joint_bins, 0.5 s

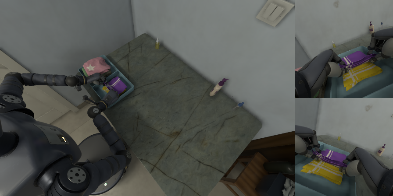R joints 26 9 -67 112 -32 -78 83, 487 81 52, 49 30 -82, 87 -16 47, 0, tips 15 37 125, 17 52 126, 6 45 62, -10 43 56, -22 42 51. L joints 24 67 -52 120 5 -21 80, 506 185 53, 34 -46 -82, -87 17 -46, 0, tips 15 -38 126, 16 -54 126, 6 -45 63, -10 -43 56, -22 -42 51. Torso joints 602. Base. Camera 298 -391 876, 33 29 -90, 63 -78 -2

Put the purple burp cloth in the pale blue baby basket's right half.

128 127 128 128 129 126 126 0 128 128 128 128 128 128 128 128 128 128 128 128 128 128 128 126 129 129 129 127 128 129 0 128 128 128 128 128 128 128 128 128 128 128 128 128 128 128 128 128 128 128
